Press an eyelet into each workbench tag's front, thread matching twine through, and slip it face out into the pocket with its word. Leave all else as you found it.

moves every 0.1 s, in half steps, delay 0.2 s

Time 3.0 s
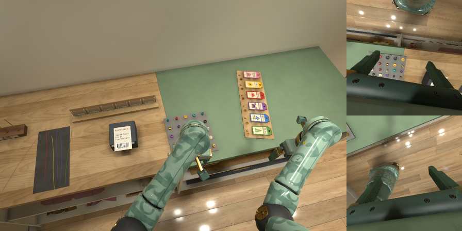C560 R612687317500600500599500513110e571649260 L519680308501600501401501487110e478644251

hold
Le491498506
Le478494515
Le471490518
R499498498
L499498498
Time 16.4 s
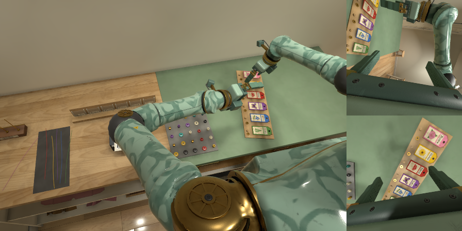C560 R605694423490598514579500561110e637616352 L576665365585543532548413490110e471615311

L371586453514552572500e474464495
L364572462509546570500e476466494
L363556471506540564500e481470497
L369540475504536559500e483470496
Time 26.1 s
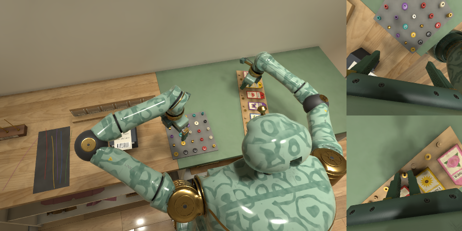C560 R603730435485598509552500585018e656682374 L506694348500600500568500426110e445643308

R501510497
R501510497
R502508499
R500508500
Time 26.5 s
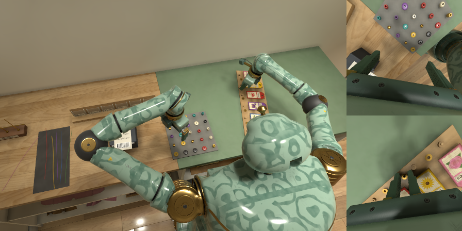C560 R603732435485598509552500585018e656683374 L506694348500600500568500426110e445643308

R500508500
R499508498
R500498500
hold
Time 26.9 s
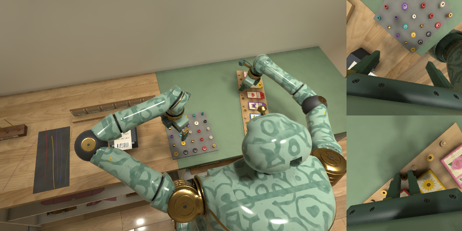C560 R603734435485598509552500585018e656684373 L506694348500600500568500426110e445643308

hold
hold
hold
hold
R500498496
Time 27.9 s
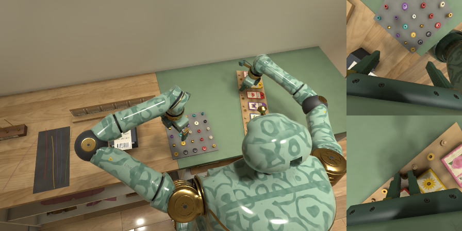C560 R603733434486599509552500586018e656683373 L506694348500600500568500426110e445643308

hold
R499500498
hold
hold
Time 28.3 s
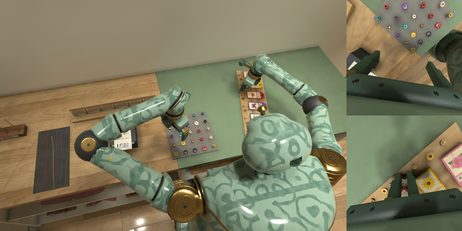C560 R603733434486599509552499586014e656683373 L506694348500600500568500426110e445643308

hold
R500492500
R500484500
R500478500
R506476500
R528480506
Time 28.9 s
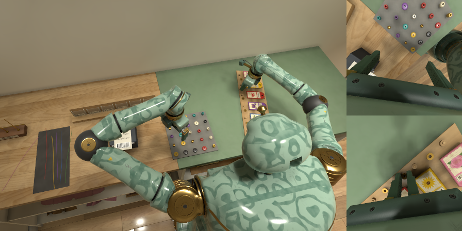C560 R603731434486599509552499586014e656682374 L506694348500600500568500426110e445643308

R557486514499498503500
R591490522499496503500
R610490527500496500500
R598490525
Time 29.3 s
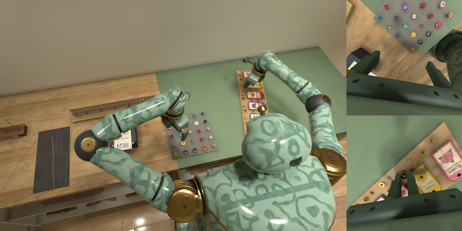C560 R611728436485598509551500586014e661681372 L506694348500600500568500426110e445643308

R569492517502498499500
R535494507
R512498502
R500500500499500498500
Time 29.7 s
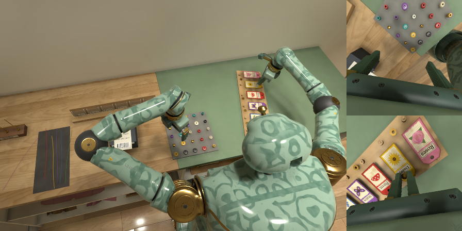C560 R629726441485598509549500587014e666680370 L506694348500600500568500426110e445643308

hold
hold
R499506498
R499514498
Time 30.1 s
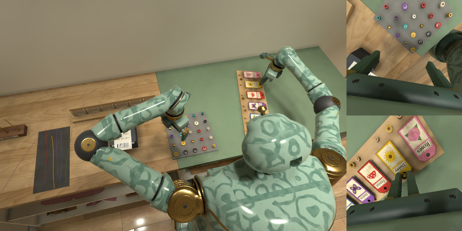C560 R629727441486599509549500587014e665680370 L506694348500600500568500426110e445643308

R499518498
R500514500
R500510500
R500506500
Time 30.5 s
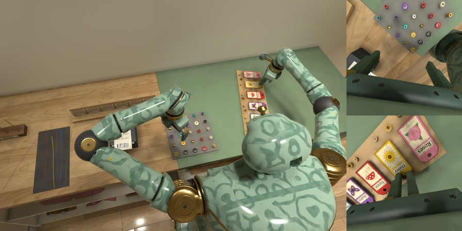C560 R629729441486599508549500587014e665681370 L506694348500600500568500426110e445643308

R499504498
R501502497
hold
R502500499500500500510
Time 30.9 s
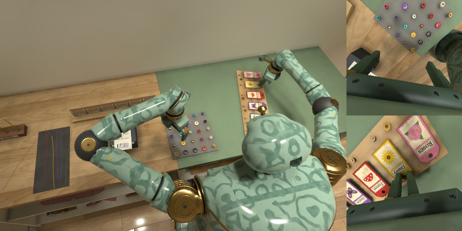C560 R629731441486599509549500587014e665682370 L506694348500600500568500426110e445643308

R500500500500500500508
hold
R497494499
R496488500
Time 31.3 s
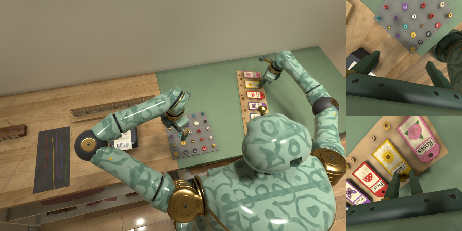C560 R629731441486599509549500587022e665682370 L506694348500600500568500426110e445643308

R494490502
R493494503
hold
hold
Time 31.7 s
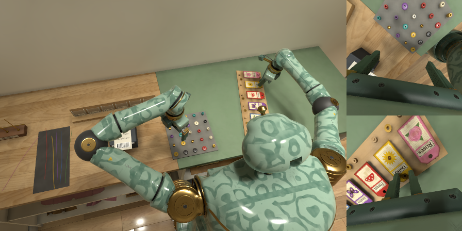C560 R629730441486599509549500587022e664681370 L506694348500600500568500426110e445643308

hold
R500498500500500500479
hold
hold
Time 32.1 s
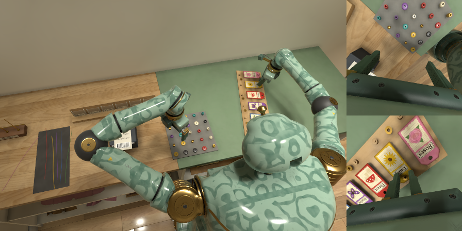C560 R628730442486599509549500587022e664681370 L506694348500600500568500426110e445643308

hold
R501502497
R501504497
R500508500
R500512500
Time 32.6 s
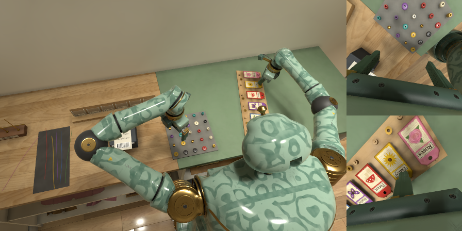C560 R628730442486599509549500587000e664681370 L506694348500600500568500426110e445643308

R499516498
R501520497
R501526497
R501528497
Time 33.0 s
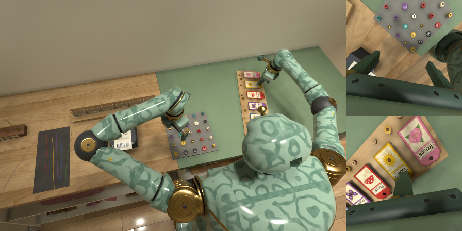C560 R628731442485598509549499587000e664682370 L506694348500600500568500426110e445643308

R501528497
hold
hold
R501510497
R501494497
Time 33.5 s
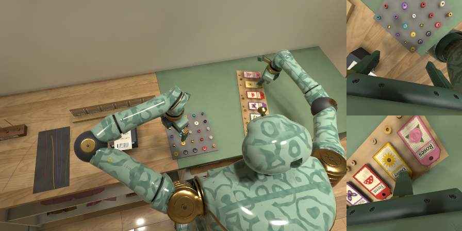C560 R628731442485598510549499587000e664682370 L506694347500600500568500426110e445643309

R499478498
R496466495501496502510
R479474480501480502507
R462492464500460500503
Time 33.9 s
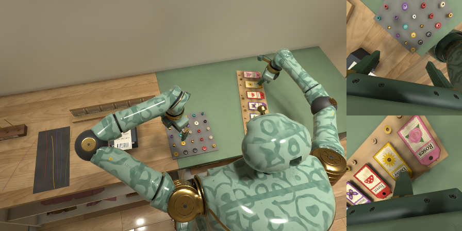C560 R628729442486599509549500587000e664680371 L506694348500600500568500426110e445643308

R438502443498438501500
R421502426498422501509
R413500418500414500500
R417502421500414500503
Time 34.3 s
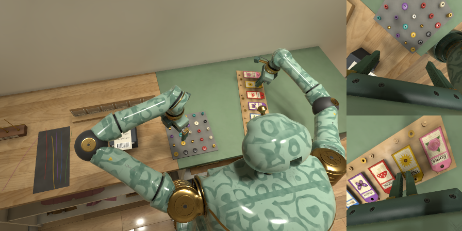C560 R618727433483599503517500599015e664682370 L506694348500600500568500426110e445643308

R433502436498430501500
R454500454498452501500
R475500476498474501500
R492500490
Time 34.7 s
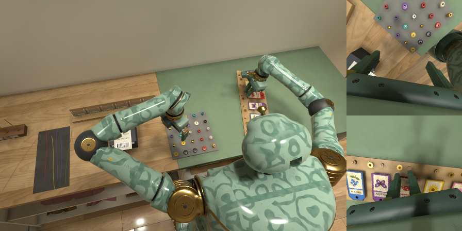C560 R604728420484599495467500594018e662684371 L506694348500600500568500426110e445643308

R499500498
hold
R500500500
R500508500
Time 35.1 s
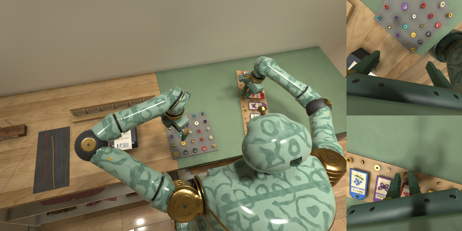C560 R600728417485599492456500590018e660685371 L506694348500600500568500426110e445643308

R501518502
R503522501
R500520500
R499516498
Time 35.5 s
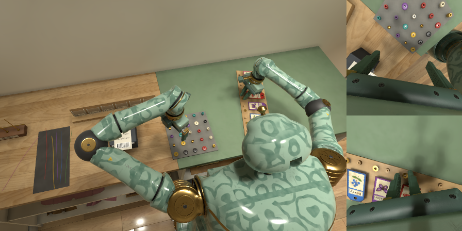C560 R601731417485599492456500590018e660686371 L506694348500600500568500426110e445643308

R499510498
R502504499
R500502500
hold
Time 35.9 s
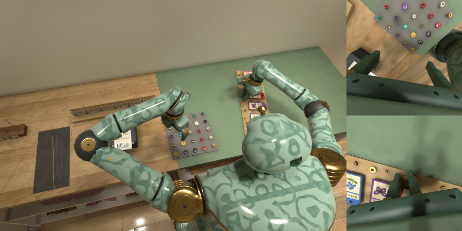C560 R601733417485599492456500590018e660688371 L506694348500600500568500426110e445643308

hold
R501498497500500500489
hold
R500498500
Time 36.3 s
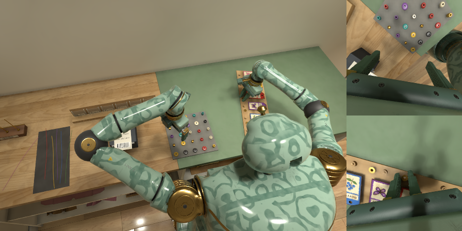C560 R600734417485599492456500590018e660688371 L506694348500600500568500426110e445643308

hold
hold
hold
R501492497
R501484497
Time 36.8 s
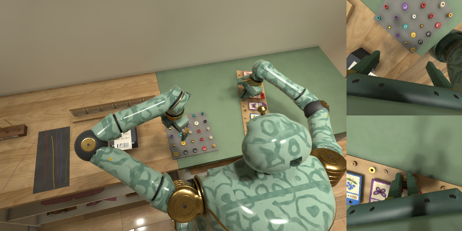C560 R600734417485599492456500590013e660688371 L506694348500600500568500426110e445643308

R500478500
R503478501
R518484501
R539488506
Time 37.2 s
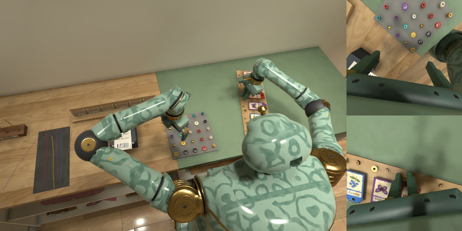C560 R601730417485599492456500590013e660687371 L506694348500600500568500426110e445643308

R563490511500502500500
R581492515
R588492516
R585492513500502500500
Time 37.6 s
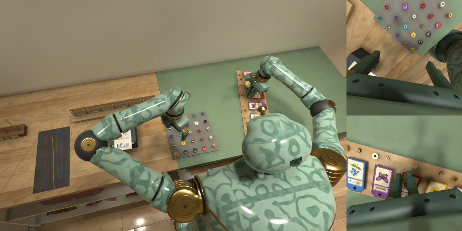C560 R613728419485599493457500590013e667684368 L506694348500600500568500426110e445643308

R566492510
R546494507
R523496504
R507498501
